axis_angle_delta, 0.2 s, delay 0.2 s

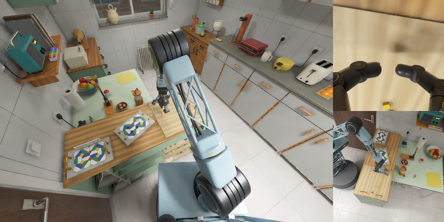R 691 202 69, 0 0 -100, 87 49 0, 23, tips 0 -24 158, 30 124 157, 0 22 160, -30 124 157. Base. Camera 15 200 908, 62 -3 -79, -4 -100 0

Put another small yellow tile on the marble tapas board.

position: 5.8 -9.6 -0.8; rotation: 0.00 -0.01 1.00 13.3; gripper: 2.3; thumb: 0.0 0.0 0.0; index: 0.0 0.0 0.0; middle: 0.0 0.0 0.0; ring: 0.0 0.0 0.0
base: 0.0 0.0 0.0
